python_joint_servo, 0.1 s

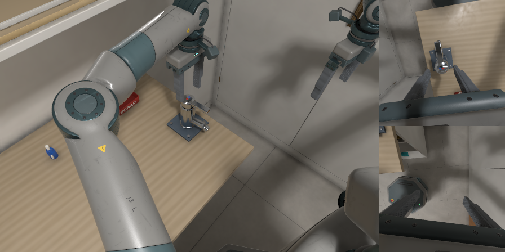R joints 8 110 9 125 -64 92 -145, 376 -471 204, 0 0 -100, 0 -100 0, 128. L joints 108 -1 -93 70 -72 93 -95, 618 -111 180, 0 0 -100, -23 97 0, 68. Torso joints 587. Base. Camera 155 218 771, 48 -35 -81, -57 -82 2
right.servo_j([0.137, 1.928, 0.155, 2.176, -1.111, 1.601, -2.527])
right.gripper.move(0.128)
left.servo_j([1.882, -0.018, -1.615, 1.224, -1.263, 1.629, -1.665])
left.gripper.move(0.068)
torso.move(0.587)
base.move(0.000, 0.000, 0.000)

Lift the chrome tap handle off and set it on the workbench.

right.servo_j([0.135, 1.929, 0.156, 2.175, -1.111, 1.600, -2.528])
left.servo_j([1.848, -0.014, -1.634, 1.246, -1.288, 1.598, -1.646])
